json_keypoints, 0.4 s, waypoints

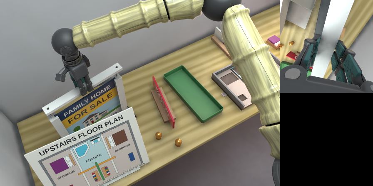R 829 -279 347, 0 -1 -100, 90 -43 0, 35. Base. Camera 310 143 1144, 31 -49 -81, -89 -46 -6
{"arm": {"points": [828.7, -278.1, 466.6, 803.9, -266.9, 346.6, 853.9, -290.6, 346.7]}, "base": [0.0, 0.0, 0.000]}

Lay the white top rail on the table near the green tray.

{"arm": {"points": [772.5, -421.8, 490.2, 763.9, -416.7, 370.2, 781.1, -426.9, 370.2]}}
